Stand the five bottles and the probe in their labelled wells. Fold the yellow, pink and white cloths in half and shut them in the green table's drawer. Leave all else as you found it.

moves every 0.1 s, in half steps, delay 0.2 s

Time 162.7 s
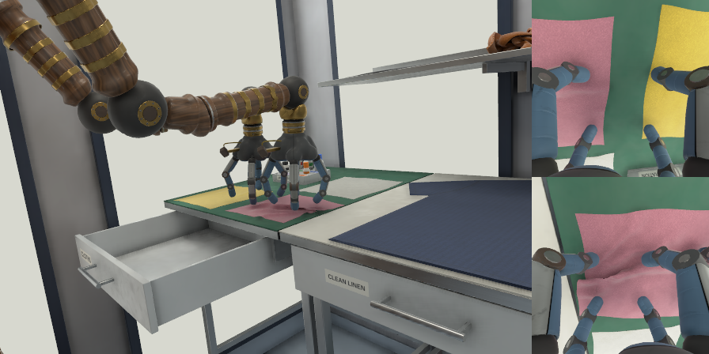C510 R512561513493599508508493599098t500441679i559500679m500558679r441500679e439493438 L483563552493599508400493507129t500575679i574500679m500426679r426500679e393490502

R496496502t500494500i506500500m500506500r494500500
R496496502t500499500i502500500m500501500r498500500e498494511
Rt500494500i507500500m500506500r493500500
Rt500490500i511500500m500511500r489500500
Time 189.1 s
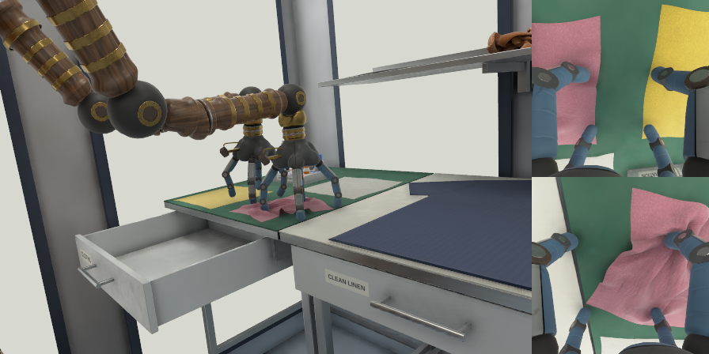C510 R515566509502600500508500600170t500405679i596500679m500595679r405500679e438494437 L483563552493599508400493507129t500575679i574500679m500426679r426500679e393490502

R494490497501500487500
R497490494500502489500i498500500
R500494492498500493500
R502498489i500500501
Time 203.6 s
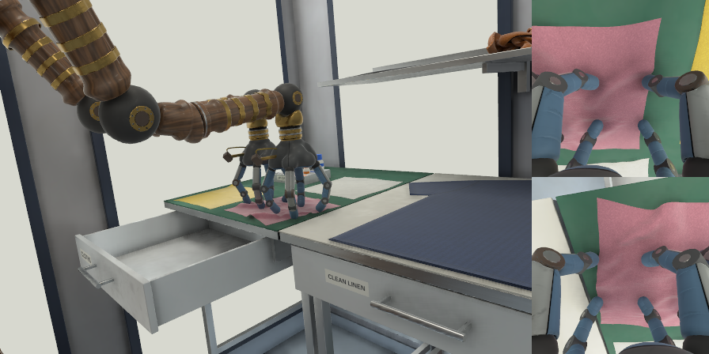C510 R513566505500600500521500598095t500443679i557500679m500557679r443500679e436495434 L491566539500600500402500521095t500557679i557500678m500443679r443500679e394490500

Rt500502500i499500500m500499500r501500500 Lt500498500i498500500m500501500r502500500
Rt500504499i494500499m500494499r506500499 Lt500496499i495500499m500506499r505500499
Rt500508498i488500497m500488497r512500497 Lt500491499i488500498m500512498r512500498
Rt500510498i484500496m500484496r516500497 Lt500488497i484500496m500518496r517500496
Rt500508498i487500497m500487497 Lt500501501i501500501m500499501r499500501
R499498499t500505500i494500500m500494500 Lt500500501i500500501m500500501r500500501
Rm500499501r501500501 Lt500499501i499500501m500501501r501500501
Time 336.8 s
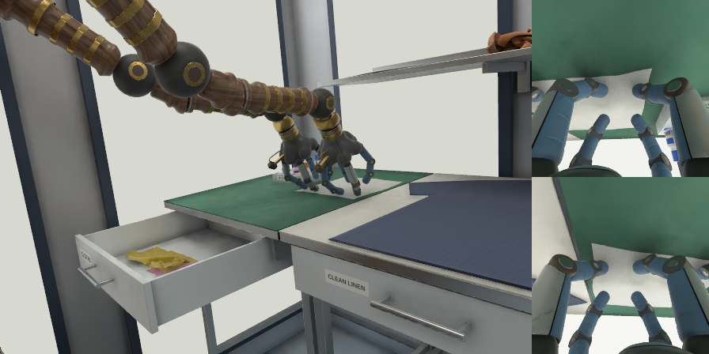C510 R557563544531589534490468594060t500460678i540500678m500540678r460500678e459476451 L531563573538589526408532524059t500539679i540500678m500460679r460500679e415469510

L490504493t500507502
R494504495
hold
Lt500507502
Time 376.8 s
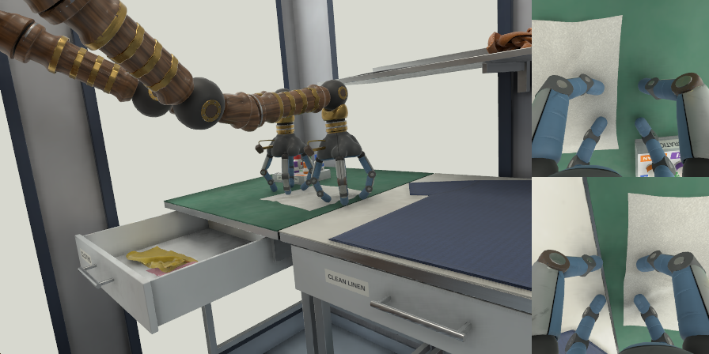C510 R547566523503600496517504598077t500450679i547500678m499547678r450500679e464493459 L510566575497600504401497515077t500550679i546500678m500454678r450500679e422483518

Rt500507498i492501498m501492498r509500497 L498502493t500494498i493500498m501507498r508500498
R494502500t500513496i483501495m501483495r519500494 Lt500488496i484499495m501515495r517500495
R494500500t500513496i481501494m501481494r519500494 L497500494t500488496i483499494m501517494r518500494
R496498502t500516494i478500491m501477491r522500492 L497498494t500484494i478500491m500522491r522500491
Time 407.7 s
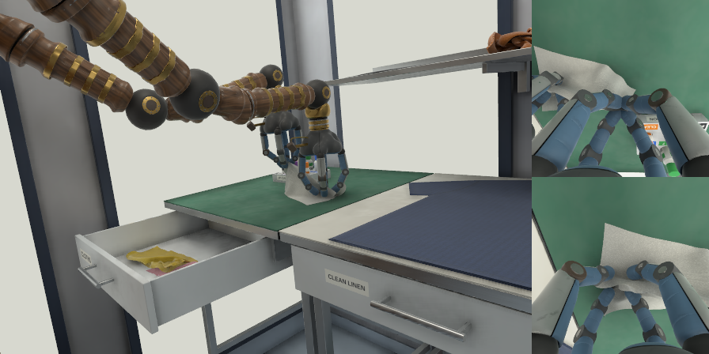C510 R535564540500600500516500599028t500475679i525500679m500523679r474500679e461487466 L509546573507600499402508516004t500513674i511504674m498490674r489500674e418491515

R496498502t500505500i495500500r505500500
Rt500503499i496500498m500496498r504500498
Rt500511494i484500491m500484491r515500491
Rt500517490i476500485m500475485r524500486
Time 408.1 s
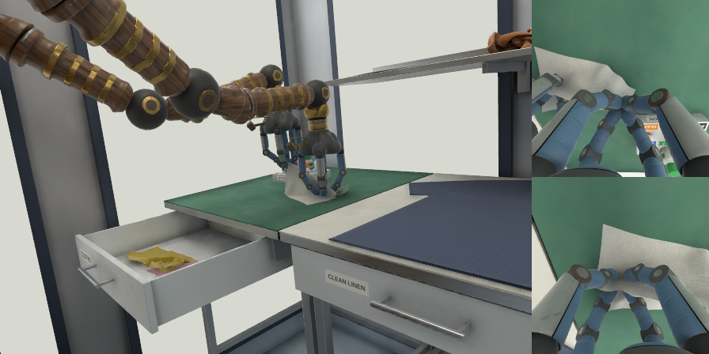C510 R535564541500600500516500599017t500482679i520500679m500518679r480500679e461487466 L509546573507600499402508516004t500513674i511504674m498490674r489500674e418491515

R497498497t500518489i474500483m500474483r526500484
R496498499i475502483m501475482r526500483
Rt500516489m501475482
Ri476502484
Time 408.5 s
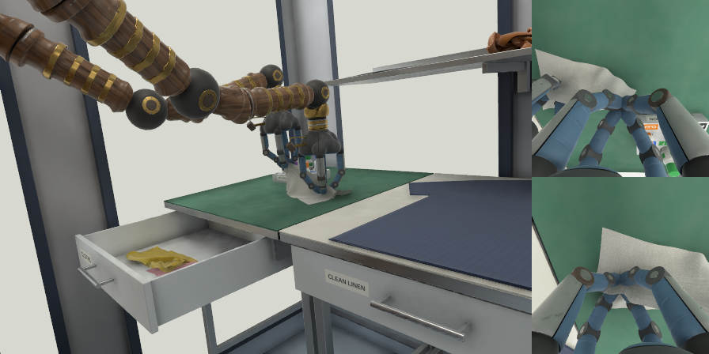C510 R535564541500600500516500599003t500488675i512498674m499511675r486500676e461487466 L509546573507600499402508516004t500513674i511504674m498490674r489500674e418491515

hold
hold
hold
hold
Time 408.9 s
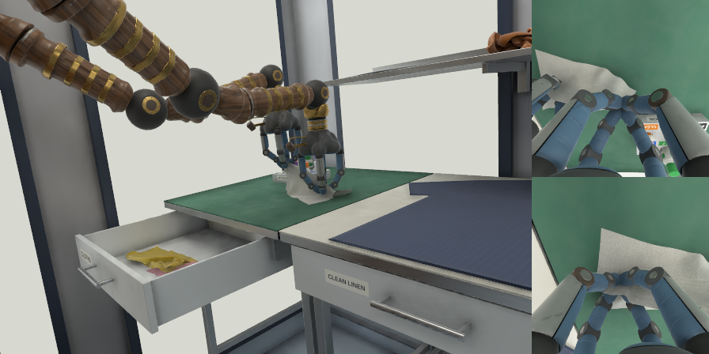C510 R534564541500600500516500599002t500488675i511498674m499511675r486500676e461487466 L509546573507600499402508516004t500513674i511504674m498490674r489500674e418491515

R498494496
R500490494 L497500497
R500486494503498500500 L496502499500498500500
R500482492503496500500 L494502497500496500500
R501478490503496500500 L494502497501496499500
R501474490504496498500 L496504496501496499500
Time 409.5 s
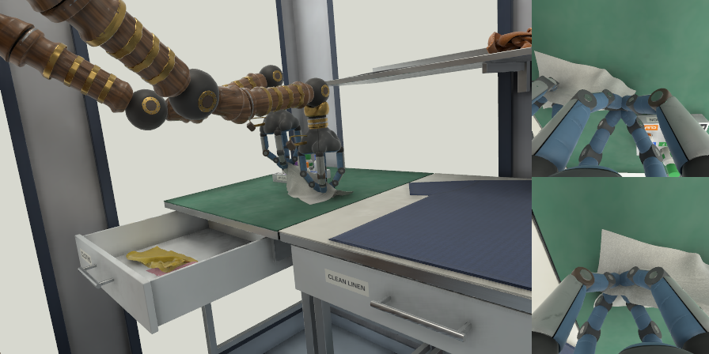C510 R535562541500600501515499599002t500488675i511498674m499511675r486500676e460488465 L509547573507600499401508515004t500513674i511504674m498490674r489500674e417491515

R502474489504496498500 L496506496500496500500
R502474489504494498500 L496506496500496500500
R502474489504494498500 L494504497501494499500
R500474489504496498500 L494504497
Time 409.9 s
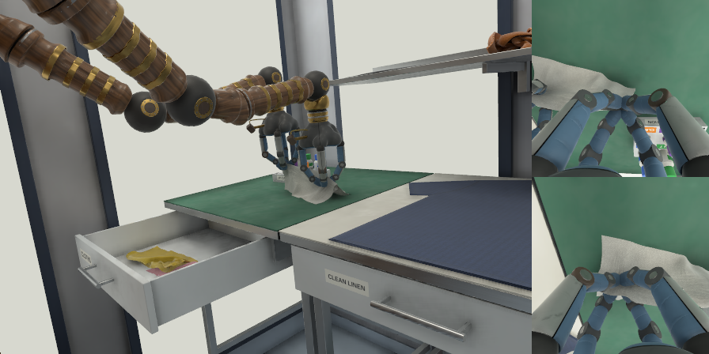C510 R536556539501600504511495599002t500488675i511498674m499511675r486500676e458492464 L508548572508600499401508512004t500513674i511504674m498490674r489500674e417493514

R501476490503498500500e499496504 L494504497501496499500
R503480491503498500500e503492506 L497502497
R501484496503498500500 L497502497500498500500
R501490496 L497500497500498500500
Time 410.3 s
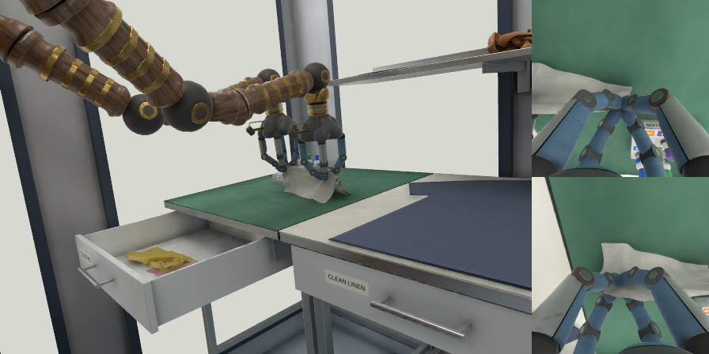C510 R536551537502600507508492599002t500489675i511498674m499511675r486500676e456493463 L507549572509600500401509508004t500513674i511504674m498490674r489500674e415495513

R498494496500498500500
hold
R499498499
hold
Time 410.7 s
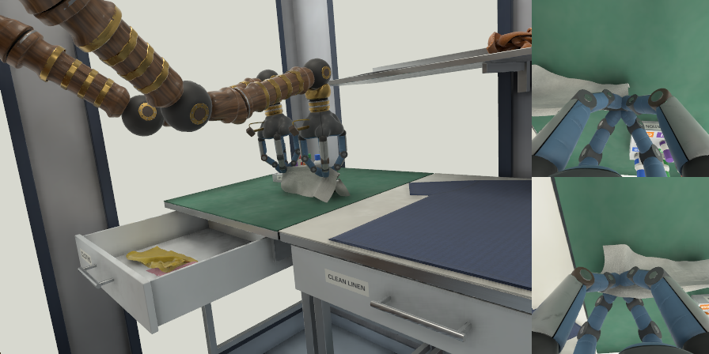C510 R537550537502600508507491599002t500489675i511498674m499511675r486500676e456493463 L507550572509600500401509507004t500513674i511504674m498490674r489500674e415495513

hold
hold
R498490496e506486503 L497490500e508482500
R498476496e506472503 L497476500e508468500
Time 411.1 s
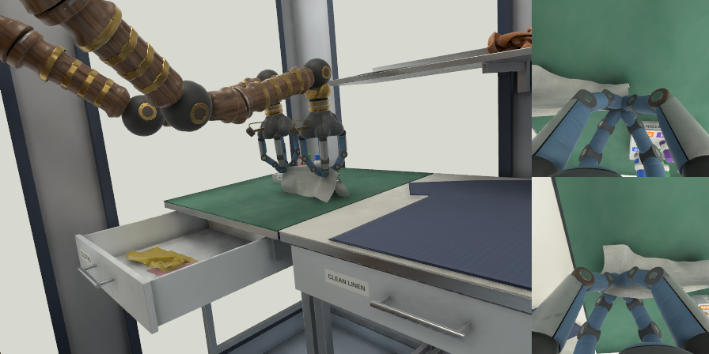C510 R537550537502600508507492599002t500489675i511498674m499511675r486500676e456493463 L507550572509600500401509507004t500513674i511504674m498490674r489500674e415495513

R499460499e507456504 L499460499e507454504
R499450499e507450504 L497450497e505450507
R497448497e507450504 L497448497e506448508
R497452497e509450503 L497452500e506448508
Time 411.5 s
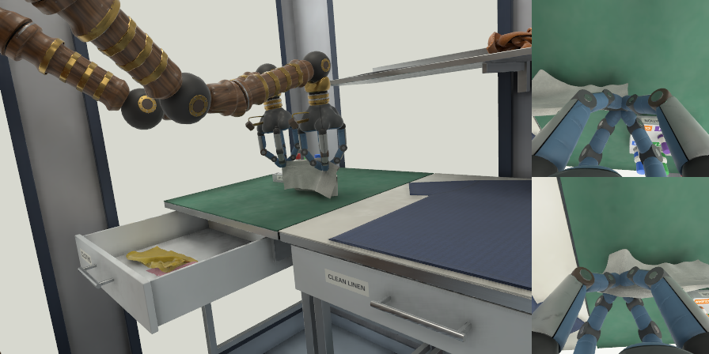C510 R537542537502600508507491599002t500489675i511498675m499511675r486500676e456487464 L507542572509600500401509507004t500513674i511504674m498490674r489500674e416488512

R499458499e509450503 L497456500e505448507
R500458497e509450503 L499458499e506450505
R499458499e509452503 L499460499e506450505
R499458499e509452503 L499458499e505450507
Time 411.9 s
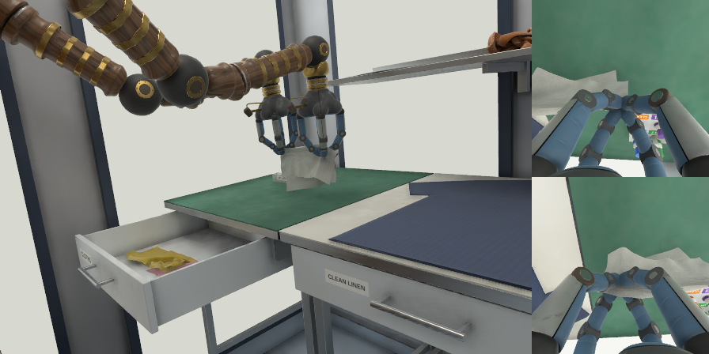C510 R537533537502600508507492599002t500489675i511498675m499511675r486500676e456478464 L507532572509600500401509507004t500513674i511504674m498490674r489500674e416479512

R497460497e509452503 L497460497e505450507
R497462497e507452501 L496462499e505450507
R497470497e507454501 L496470499e503452506
R500484497 L499484499
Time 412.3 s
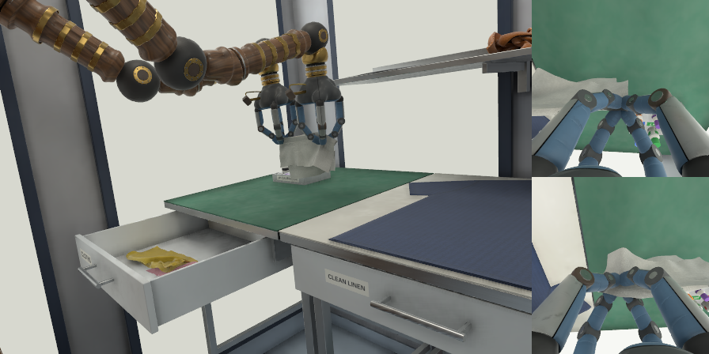C510 R537524537502600508507492599002t500489675i511498675m499511675r486500676e456469463 L507524572509600500401509507004t500513674i511504674m498490674r489500674e416470512

hold
hold
hold
hold
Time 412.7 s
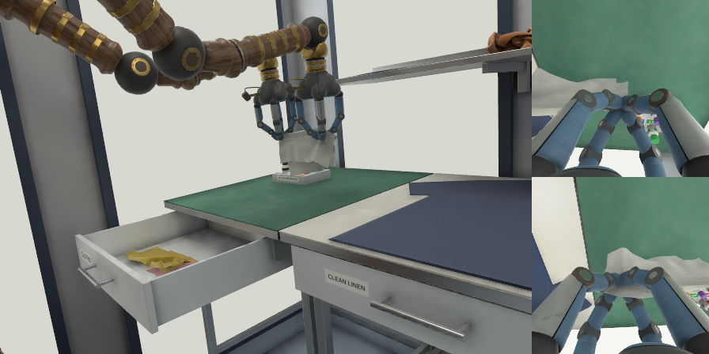C510 R537523537502600508507492599002t500489675i511498675m499511675r486500676e456466463 L507523572509600500401509507004t500513674i511504674m498490674r489500674e416467512

hold
hold
Re515494495
Re526500483
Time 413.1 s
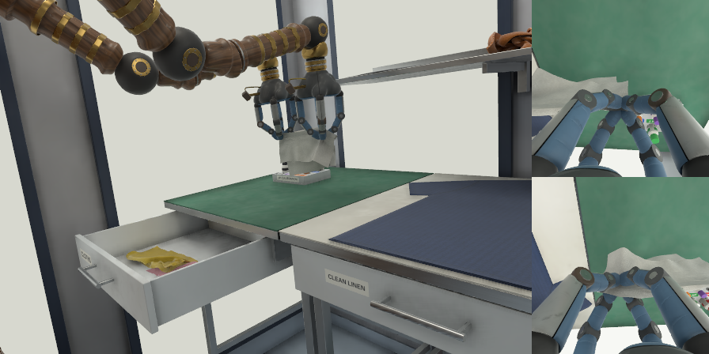C510 R537522537502600508507492599002t500489675i511498675m499511675r486500676e456466463 L507522572509600500401509507004t500513674i511504674m498490674r489500674e416467512

Re533502479
Re533502479
Re533500479
Re533498479
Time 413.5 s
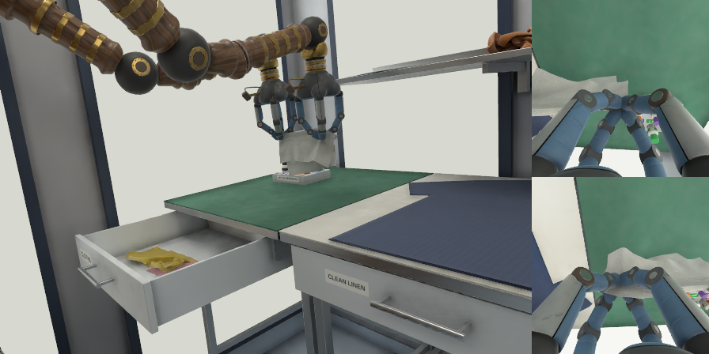C510 R537522537502600508507492599002t500489675i511498675m499511675r486500676e461468459 L507522572509600500401509507004t500513674i511504674m498490674r489500674e416467512

Re533496479
Re535494480
Re535494480
Re535492480
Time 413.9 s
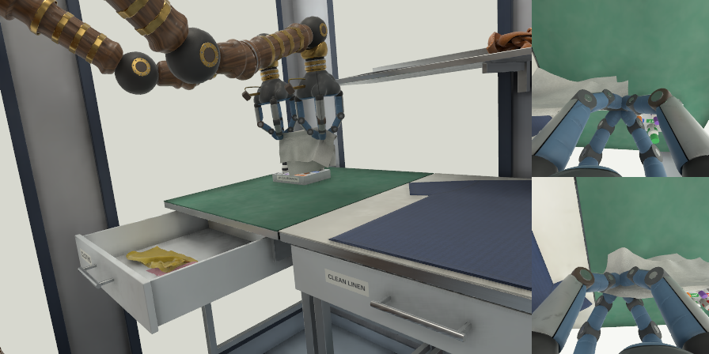C510 R537522537502600508507492599002t500489675i511498675m499511675r486500676e466469454 L507522572509600500401509507004t500513674i511504674m498490674r489500674e416467512

Re535490480
Re535488483
Re535488483
R499496499e535486483
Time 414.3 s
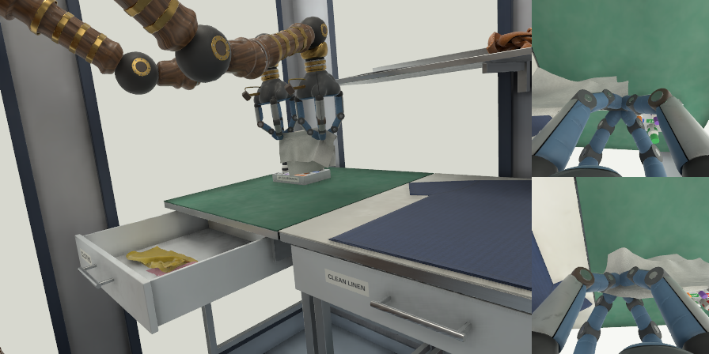C510 R537523537502600508507492599002t500489675i511498675m499511675r486500676e472469449 L507522572509600500401509507004t500513674i511504674m498490674r489500674e416467512

Re533484485
Re533482485
Re535480486
Re535478486
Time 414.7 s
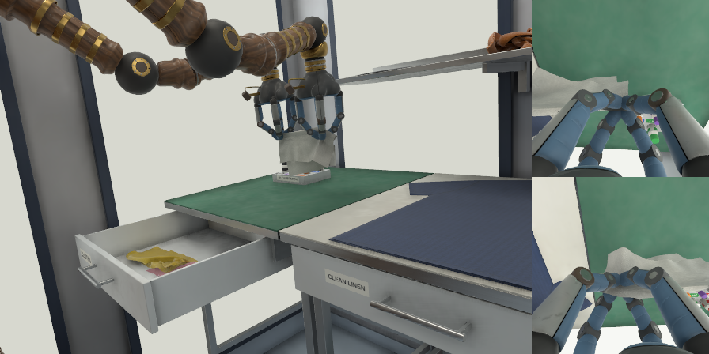C510 R537522537502600508507492599002t500489675i511498674m499511675r486500676e479468444 L507522572509600500401509507004t500513674i511504674m498490674r489500674e416467512

Re533478487
Re533476487
Re533474487
Re534472490
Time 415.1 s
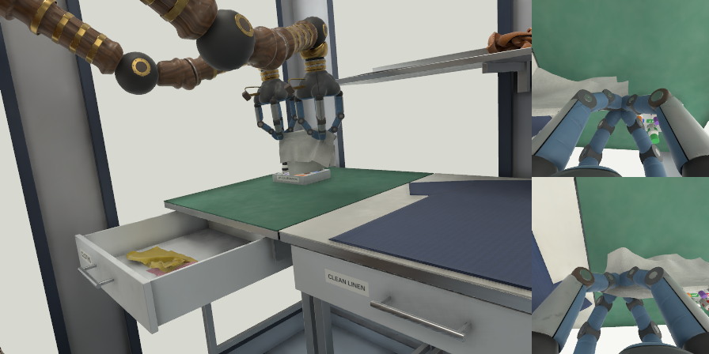C510 R536523537502600508507492599002t500489675i511498674m499511675r486500676e485465440 L507522572509600500401509507004t500513674i511504674m498490674r489500674e416467512

Re532472492
Re532468492
Re531466493
Re530466495
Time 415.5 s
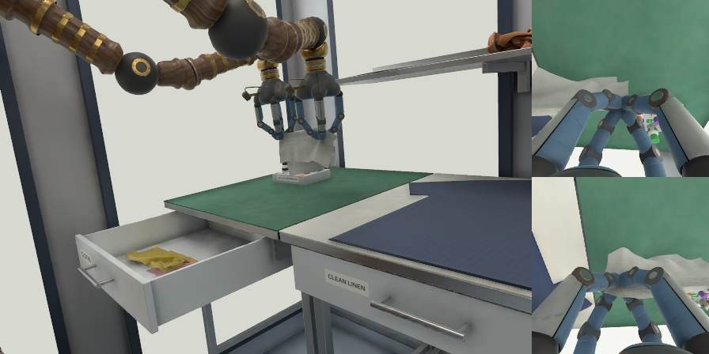C510 R536523537502600508507492599002t500489675i511498674m499511675r486500676e492461436 L507522572509600500401509507004t500513674i511504674m498490674r489500674e416467512

Re528466496
Re530462497
Re528460499
Re527460500
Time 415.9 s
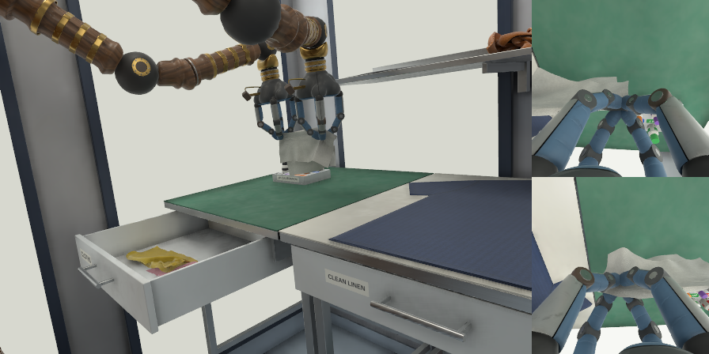C510 R537523537502600508507492599002t500489675i511498674m499511675r486500676e499455433 L507522572509600500401509507004t500513674i511504674m498490674r489500674e416467512

Re524460501
Re521458503
Re520456505
Re519456506
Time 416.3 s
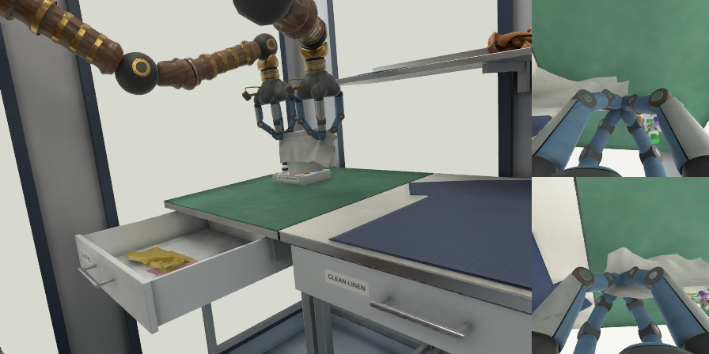C510 R537523537502600508507492599002t500489675i511498674m499511675r486500676e504447431 L507522572509600500401509507004t500513674i511504674m498490674r489500674e416467512

Re517456511
Re515456511
R491496495500500500500 L488498495
R481496488500500497500e505492494 L478500488
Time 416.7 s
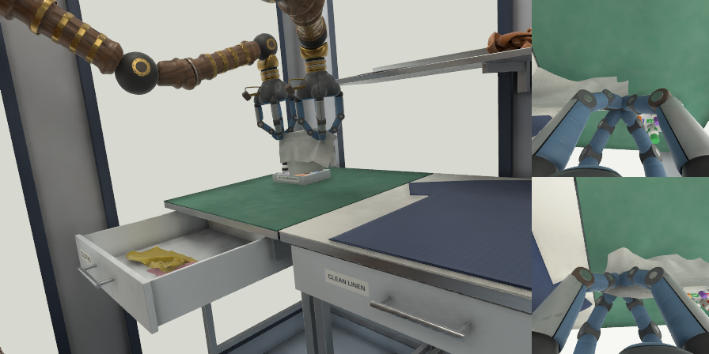C510 R537523537502600508507492599002t500489675i511498674m499511675r486500676e509438430 L507522572509600500401509507004t500513674i511504674m498490674r489500674e416467512

R467500477498500496500e506502481 L465502479500500497500
R453502468497500494500e506510473 L452502469501500496500
R439506460498500493500e506518467 L438506458501500496500
R430506455497500492500e506518464 L429508453501500496500
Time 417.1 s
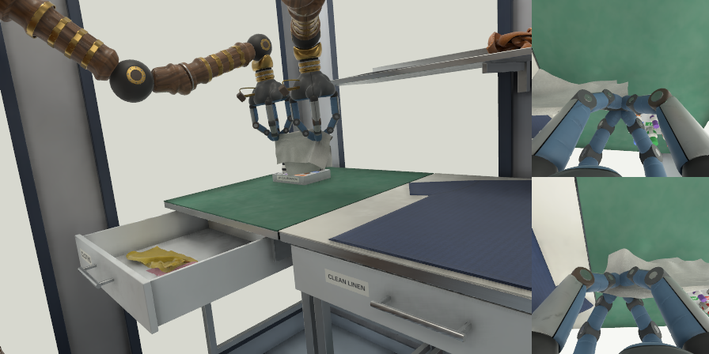C510 R530523532505600507507492599002t500489675i511498675m499511675r486500676e512438424 L501523568511599501401511507004t500513674i511504674m498490674r489500674e410476507

R426506450495500490500e504518469 L425510452500500494500
R426508450495500490500e500520473 L423510451500500494500
R426508450495502490500e499516477 L425510452
R426508450494502492500e498514482 L425510452500500497500
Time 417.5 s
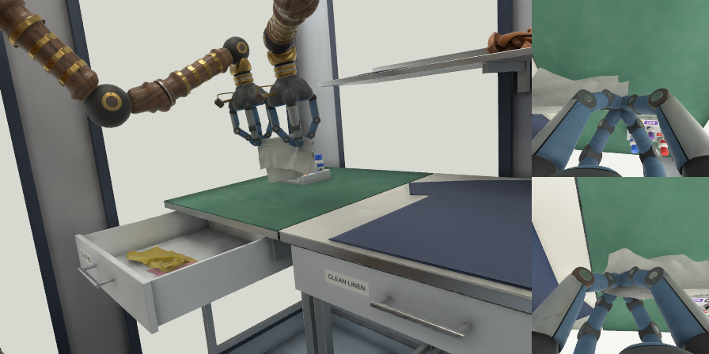C510 R515525522513599505507494600002t500489675i511498675m499511675r486500676e513442415 L485524557516599502401515507004t500513674i511504674m498490674r489500674e394490498

R427508452494500492500e497516486 L425510452500500494500
R427508452494500492500e495516490 L424510449500500494500
R426508450495500490500e494516492 L423510451500500497500
R425508452495500490500e493516496 L423508451500500497500
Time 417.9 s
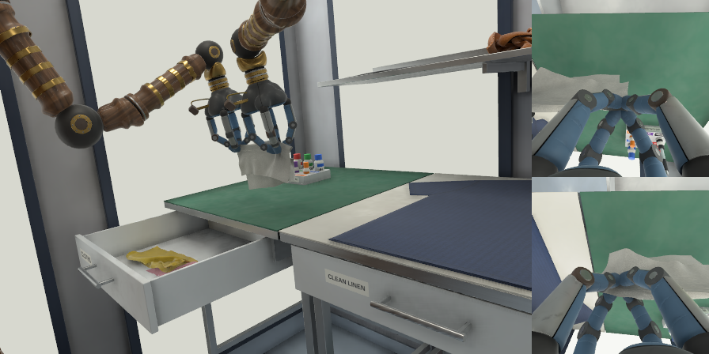C510 R500527511520598502507496600002t500489675i511498675m499511675r486500676e513446410 L470527546520598503402519507004t500513674i511504674m498490674r489500674e377500490

R426508450494502492500e492516500 L425510452500500494500
R426510450494502492500e489518503 L425510452
R427512452494500492500e486520506 L426512450498500496500
R429514450494500492500e485522508 L426514450
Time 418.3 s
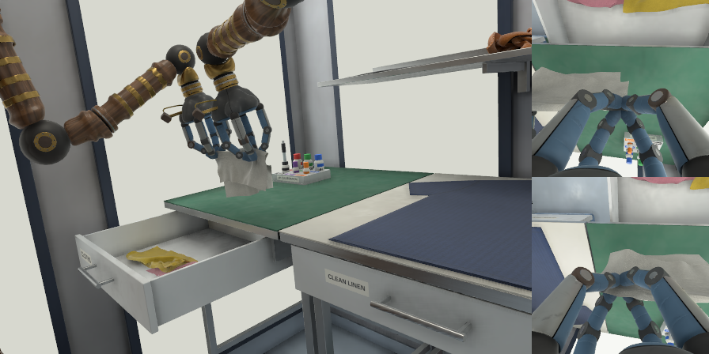C510 R484529501526596500508498600002t500489675i511498675m499511675r486500676e511449409 L454528536523597504403523508004t500513674i511504674m498490674r489500674e358506484

R429514450493502493500e485524510 L426518450497502497500
R429518450493502496500e482526511 L426518450
R429520450493500496500e487514517 L429520450496500499500
R430520449493500496500e494492533 L429520450
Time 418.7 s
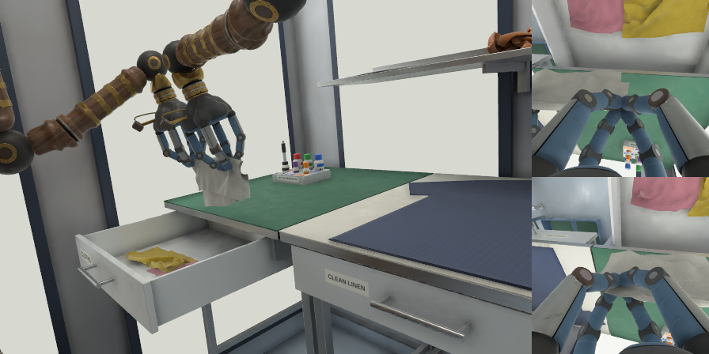C510 R468532490531595496508502600002t500489675i511498675m499511675r486500676e508455410 L438532525526597503404525508004t500513674i511504675m498490674r489500674e336509480

R430520449493502496500e499474551 L427522449497500500500
R432520450493502496500e492486550 L427522449496500499500
R430520452493500496500e486494550 L429522450
R432520450491502497500e482498549 L430522452497502500500
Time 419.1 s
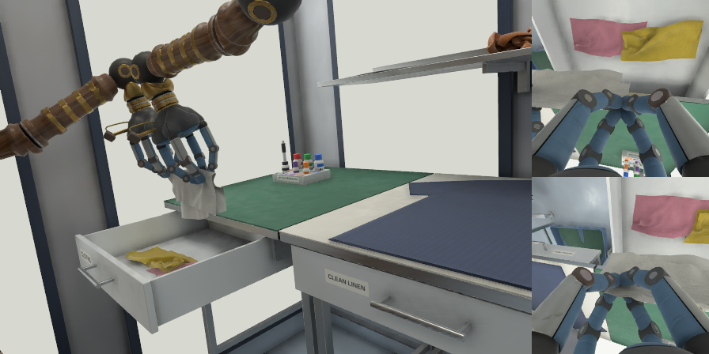C510 R453537479534593491509506599002t500489675i511498675m499511675r486500676e506453419 L423536514526596501404526507004t500513674i511504675m498490674r489500674e315506475

R439524454493502499500e477512533 L437526456496502502500
R448530462494502500500 L446530461494500503500
R459536468494502503500 L456538468494500503500
R469542474493502505500 L466542474493500505500
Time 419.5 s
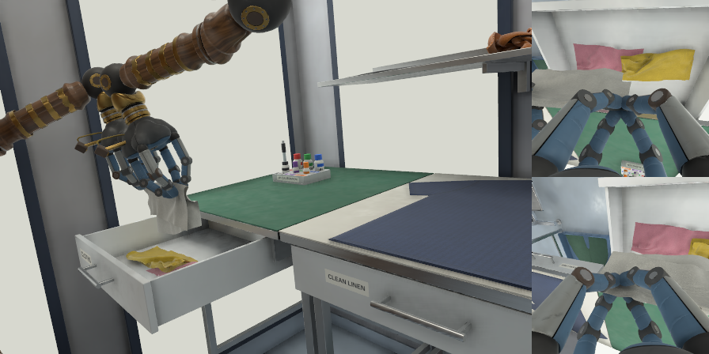C510 R439542470536592487510510599002t500489675i511498675m499511675r486500676e501456427 L409542505526597498404526507004t500513674i511504675m498490674r489500674e297501472

R475544477493500507500 L474546478495502506500
R478546480493500507500 L477546481495502506500
R479546481495502506500 L475548480493500507500
R477546481495502506500 L477546481493500507500
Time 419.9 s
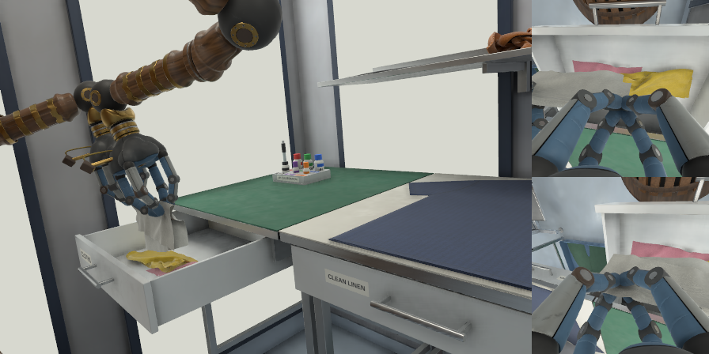C510 R433552465532593482510515598002t500489675i511498674m499511675r486500676e497462425 L403551500522597494403523507004t500513674i511504675m498490674r489500674e290499470

R481542482496502507500e490516493 L478542482496500507500
R484538485496502507500 L481538485497500506500
R488526489 L485530489497500503500
R493518493497500503500 L490518493
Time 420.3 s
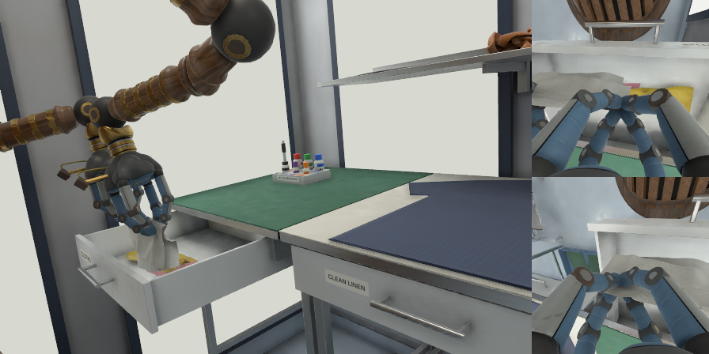C510 R429561461528594478511519598002t500489675i511498674m499511675r486500676e494466424 L399560496517598490402518506003t500513674i511504675m498490674r489500674e288497469

R496508496 L494510497499500501500
L499504499
R501500499
hold
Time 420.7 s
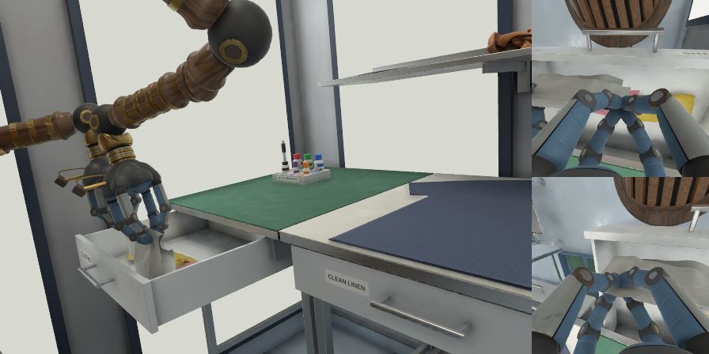C510 R427563460527594477510521597002t500489675i511498674m499511675r486500676e493468424 L397563495517598489402517506003t500513674i511504675m498490674r489500674e287497469

hold
hold
hold
hold
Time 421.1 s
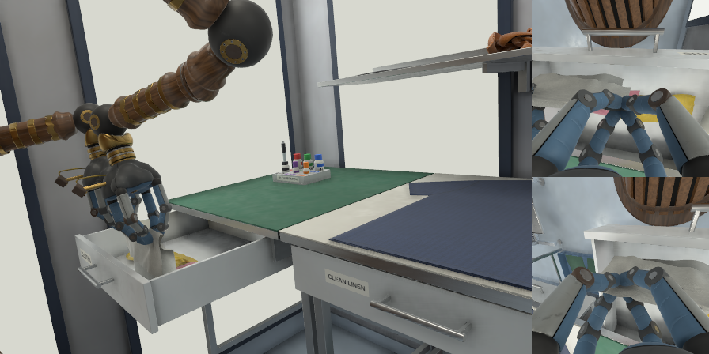C510 R428563460527594477510521597002t500489675i511498674m499511675r486500676e493467424 L397563495516598489402517506003t500513674i511504675m498490674r489500674e287497469

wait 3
R501502499 L499502499
R501506499499500501500 L500506497499500501500
R501510496497502506500 L501510496496502504500
R504514493496502507500 L503514494496502507500
R507518493493502507500 L504518493495500509500
